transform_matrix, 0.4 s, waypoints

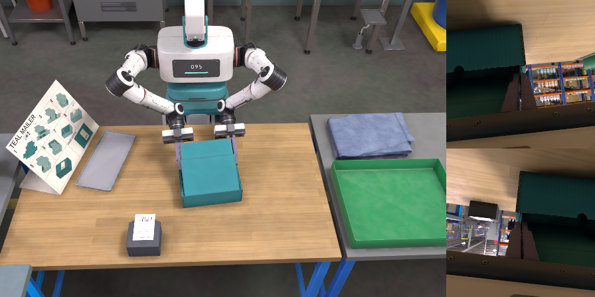R 507 -71 109, 91 10 -41, -9 100 4, 2. L 484 149 107, 91 9 -41, -12 99 -4, 4. Base. Camera 1662 7 1491, -67 5 -74, 5 100 2
right matrix: -0.411 -0.092 0.907 0.507 -0.005 0.995 0.098 -0.071 -0.912 0.035 -0.409 0.109; gripper: 0.002
left matrix: -0.402 -0.119 0.908 0.484 -0.081 0.992 0.094 0.149 -0.912 -0.035 -0.408 0.107; gripper: 0.004
base: 0.000 0.000 0.000

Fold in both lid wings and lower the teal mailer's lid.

right matrix: -0.415 -0.083 0.906 0.506 -0.005 0.996 0.089 -0.071 -0.910 0.033 -0.414 0.109; gripper: 0.018
left matrix: -0.400 -0.121 0.908 0.484 -0.083 0.992 0.095 0.149 -0.913 -0.038 -0.407 0.108; gripper: 0.016
